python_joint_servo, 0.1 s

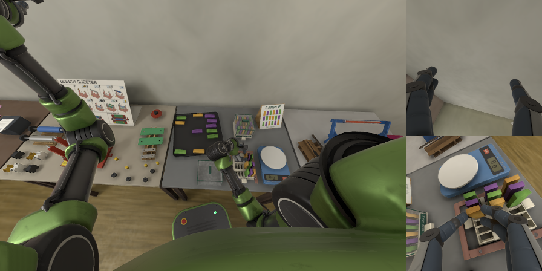R joints -17 -15 124 -61 -91 -158, 360 -317 80, -22 -63 -74, -86 49 -16, 21, tips 0 -20 145, 12 20 147, -12 17 145. L joints 11 63 114 -4 -110 -7, 714 346 728, 94 17 28, 26 16 -95, 126, tips 0 75 145, 12 -74 147, -12 -74 147. Torso joints 589. Base. Head -14 57. Camera 102 -16 781, 53 -13 -84, -24 -97 0
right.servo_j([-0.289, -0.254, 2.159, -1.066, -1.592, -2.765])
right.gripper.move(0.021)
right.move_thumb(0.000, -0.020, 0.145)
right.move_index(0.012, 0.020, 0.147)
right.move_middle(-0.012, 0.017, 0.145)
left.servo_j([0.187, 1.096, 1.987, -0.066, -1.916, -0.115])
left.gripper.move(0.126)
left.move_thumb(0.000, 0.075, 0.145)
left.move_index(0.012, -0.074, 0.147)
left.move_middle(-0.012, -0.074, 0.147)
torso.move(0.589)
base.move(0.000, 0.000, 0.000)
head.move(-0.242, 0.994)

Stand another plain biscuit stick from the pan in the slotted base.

right.servo_j([-0.293, -0.265, 2.153, -1.072, -1.581, -2.740])
right.gripper.move(0.006)
right.move_thumb(0.000, -0.018, 0.145)
right.move_index(0.012, 0.014, 0.145)
right.move_middle(-0.012, 0.017, 0.146)
head.move(-0.240, 0.994)
